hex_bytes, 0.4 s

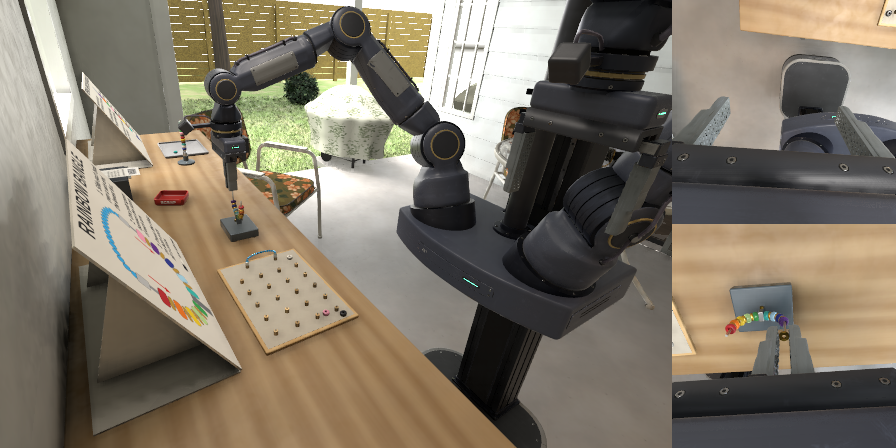R -237 349 841, 0 100 0, -53 0 85, 10. L 261 160 384, 0 100 0, -53 0 85, 110. Base. Camera 466, 2 47 88, 100 -5 0

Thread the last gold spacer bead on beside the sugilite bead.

802801885800800800FFF800800800800800800000800800800
